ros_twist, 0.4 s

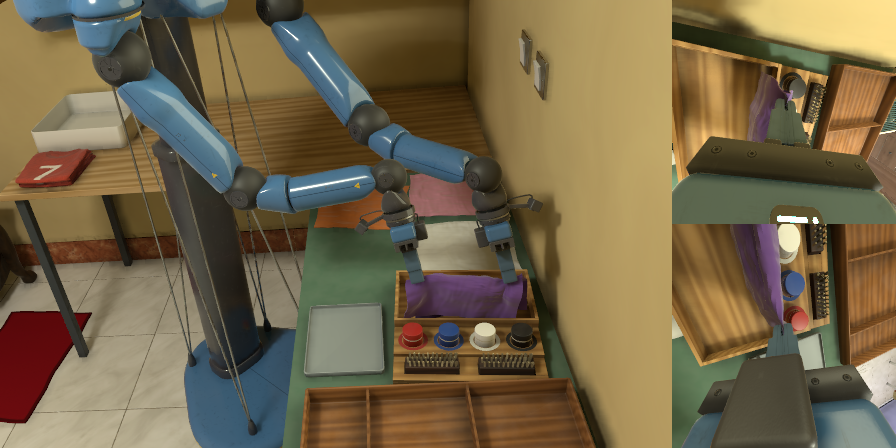R 605 51 926, 39 -12 -91, 58 -74 35, 2. L 758 169 926, 39 -11 -91, 57 -75 34, 2. Base. Camera 1308 -824 1798, -61 57 -54, 72 69 -9

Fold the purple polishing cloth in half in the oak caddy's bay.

right_twist: {linear: {x: -0.009, y: 0.013, z: -0.046}, angular: {x: 0.00, y: 0.00, z: 0.00}}
right_gripper: {position: 0.002}
left_twist: {linear: {x: -0.009, y: 0.011, z: -0.046}, angular: {x: 0.00, y: 0.00, z: 0.00}}
left_gripper: {position: 0.001}
cmd_vel: {linear: {x: 0.000, y: 0.000}, angular: {z: 0.000}}
